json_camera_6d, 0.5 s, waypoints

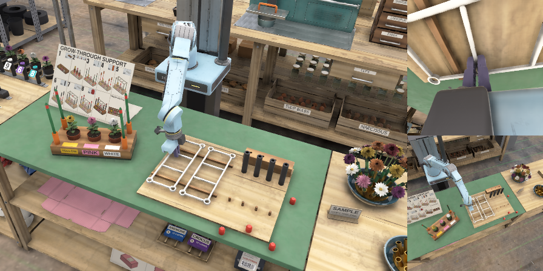R -111 73 1549, 10 82 57, -40 56 -73, 5. Base. Camera 1064, 5 -78 -63
{"arm": {"position": [-0.111, 0.073, 1.549], "rotation": [0.911, 0.155, -0.383, -0.401, 0.555, -0.729], "gripper": 0.005}, "base": [0.000, 0.000, 0.000]}

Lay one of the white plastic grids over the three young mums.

{"arm": {"position": [-0.154, -0.077, 1.425], "rotation": [0.683, 0.352, -0.640, -0.728, 0.398, -0.558], "gripper": 0.000}, "base": [0.000, 0.000, 0.000]}
